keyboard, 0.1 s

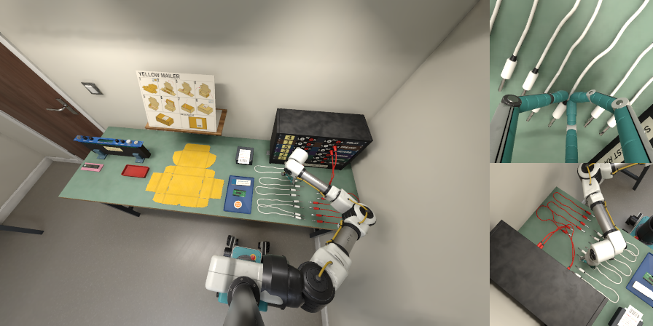R 309 1013 464, 11 99 3, 5 -3 100, 0, tips 0 -11 200, 4 2 200, -3 2 200. Base. Camera 1861, 0 86 51, 100 0 0

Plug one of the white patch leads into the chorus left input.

> a9 r16 s2 q7 l1 z11
